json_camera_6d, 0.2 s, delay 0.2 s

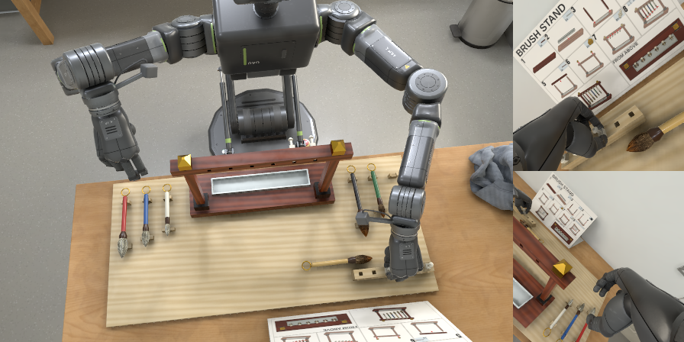R -258 -23 855, 1 40 91, 28 88 -39, 40, tips 15 19 124, 24 75 125, 6 74 125, -10 40 66, -21 39 59. L 340 255 1018, 3 47 88, -9 -88 47, 1, tips 15 -34 124, 16 -57 126, 6 -44 69, -10 -40 61, -21 -40 56. Base. Camera 1090, -2 -41 -91
{"right": {"position": [-0.258, -0.023, 0.855], "rotation": [0.961, -0.257, 0.099, 0.275, 0.878, -0.392], "gripper": 0.040, "thumb": [0.015, 0.019, 0.124], "index": [0.024, 0.075, 0.125], "middle": [0.006, 0.074, 0.125], "ring": [-0.010, 0.040, 0.066], "little": [-0.021, 0.039, 0.059]}, "left": {"position": [0.340, 0.255, 1.018], "rotation": [-0.996, 0.091, -0.020, -0.090, -0.878, 0.471], "gripper": 0.001, "thumb": [0.015, -0.034, 0.124], "index": [0.016, -0.057, 0.126], "middle": [0.006, -0.044, 0.069], "ring": [-0.010, -0.040, 0.061], "little": [-0.021, -0.040, 0.056]}, "base": [0.000, 0.000, 0.000]}

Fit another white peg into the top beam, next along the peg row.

{"right": {"position": [-0.258, -0.023, 0.855], "rotation": [0.961, -0.257, 0.100, 0.275, 0.878, -0.392], "gripper": 0.040, "thumb": [0.015, 0.019, 0.124], "index": [0.024, 0.074, 0.125], "middle": [0.006, 0.074, 0.125], "ring": [-0.010, 0.040, 0.066], "little": [-0.021, 0.039, 0.059]}, "left": {"position": [0.341, 0.254, 1.013], "rotation": [-0.996, 0.091, -0.020, -0.090, -0.878, 0.469], "gripper": 0.000, "thumb": [0.017, -0.048, 0.120], "index": [0.018, -0.042, 0.121], "middle": [0.006, -0.044, 0.066], "ring": [-0.010, -0.040, 0.058], "little": [-0.021, -0.041, 0.053]}, "base": [0.000, 0.000, 0.000]}
